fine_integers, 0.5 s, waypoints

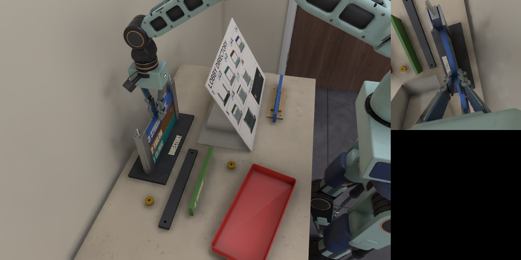R 672 14 156, 0 0 -100, 100 0 0, 11. Base. Camera 309 646 812, 24 -65 -72, -96 -29 -7
67188,1383,15614,22203,22206,2,1065,0,0,0

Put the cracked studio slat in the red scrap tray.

66310,2565,28201,22254,22154,6,0,-1,0,0
